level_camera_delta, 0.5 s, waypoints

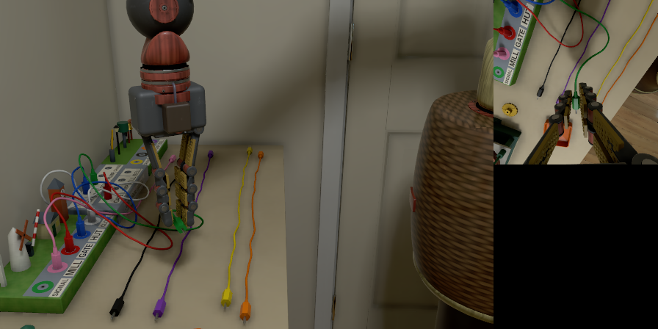R -105 315 629, 1 100 -3, 90 0 43, 13. Base. Camera 433, 0 36 93, 100 1 0

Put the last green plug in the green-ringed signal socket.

R464471519532449524487 B500500500
